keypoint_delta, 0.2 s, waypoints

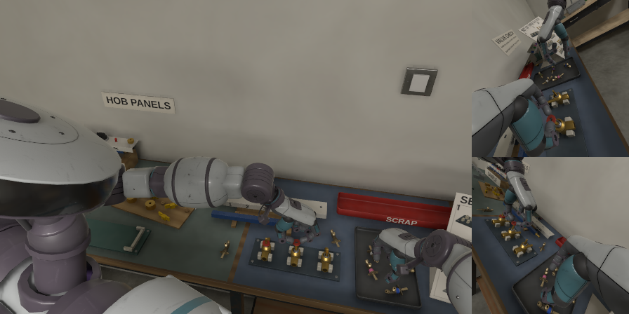R 371 857 655, -8 99 9, -19 -11 98, 28, tips 21 24 153, 22 91 155, 9 54 93. L 155 876 764, 0 100 1, -100 0 -9, 7, tips 24 -38 134, 27 -73 136, 8 -56 79. Base. Camera 954, -2 59 81, 100 3 0

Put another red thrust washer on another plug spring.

R500500500499499504501500495t500501500i500499500m500500500 L500502499507500501494500500t500495498i501505498m500500500 B500500500
